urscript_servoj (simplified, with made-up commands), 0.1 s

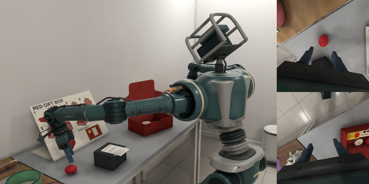R joints 98 64 -85 124 92 -94 60, 393 -248 964, 14 0 -99, 0 100 0, 68. L joints 100 80 -112 58 108 -92 -140, 365 616 864, -12 -23 -96, 90 -44 -1, 61. Torso joints 331. Base. Camera -602 1022 1390, 75 -62 -23, -64 -76 -2
right: servoj([1.7059, 1.1156, -1.4920, 2.1697, 1.6080, -1.6322, 1.0534])
right: rq_move(98)
left: servoj([1.7411, 1.3887, -1.9529, 1.0050, 1.8823, -1.6121, -2.4358])
left: rq_move(113)
set_torso([0.331])
set_base([0.000, 0.000, 0.0000])

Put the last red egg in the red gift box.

left: servoj([1.7334, 1.3842, -1.9534, 0.9993, 1.8794, -1.6052, -2.4436])
